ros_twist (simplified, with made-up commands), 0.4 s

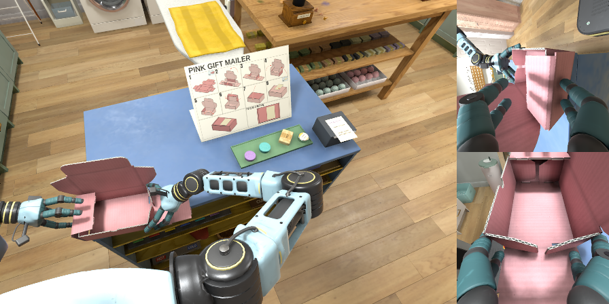R 381 -61 827, 5 76 -65, 100 -6 0, 112, tips 20 -68 131, 19 88 117, -19 68 130, -19 -56 131. L 404 150 893, -6 -86 -50, 4 50 -87, 78, tips 19 49 131, 19 -45 131, -19 -44 131, -19 55 131. Base. Camera 26 -212 1627, 53 -17 -83, -27 -96 2

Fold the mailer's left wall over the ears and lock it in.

right_twist: {linear: {x: 0.000, y: 0.000, z: 0.000}, angular: {x: 0.00, y: 0.00, z: 0.00}}
right_gripper: {position: 0.112}
right_thumb: {thumb_x: 0.000, thumb_y: 0.000, thumb_z: 0.000}
right_index: {index_x: 0.000, index_y: 0.000, index_z: 0.000}
right_middle: {middle_x: 0.000, middle_y: 0.000, middle_z: 0.000}
right_ring: {ring_x: 0.000, ring_y: 0.000, ring_z: 0.000}
left_twist: {linear: {x: 0.002, y: 0.006, z: -0.013}, angular: {x: 0.03, y: 0.01, z: 0.00}}
left_gripper: {position: 0.067}
left_thumb: {thumb_x: 0.000, thumb_y: 0.000, thumb_z: 0.000}
left_index: {index_x: 0.000, index_y: 0.032, index_z: 0.000}
left_middle: {middle_x: 0.000, middle_y: 0.034, middle_z: 0.000}
left_ring: {ring_x: 0.000, ring_y: 0.000, ring_z: 0.000}
cmd_vel: {linear: {x: 0.000, y: 0.000}, angular: {z: 0.000}}
